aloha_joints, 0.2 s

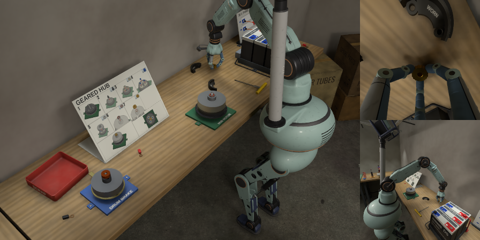R joints 11 45 87 2 40 55, 537 -109 28, 0 0 -100, 39 -92 0, 28, tips 0 -22 146, 19 11 146, -19 11 146. Torso joints 278. Base. Camera -687 1299 1133, 57 -53 -63, -69 -73 -1
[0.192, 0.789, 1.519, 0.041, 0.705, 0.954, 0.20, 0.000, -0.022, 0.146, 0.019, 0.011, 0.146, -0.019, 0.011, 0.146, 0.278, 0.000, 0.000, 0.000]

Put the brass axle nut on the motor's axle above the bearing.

[0.176, 0.703, 1.615, 0.033, 0.655, 0.950, 0.09, 0.000, -0.011, 0.141, 0.004, 0.002, 0.138, -0.004, 0.002, 0.139, 0.278, 0.000, 0.000, 0.000]
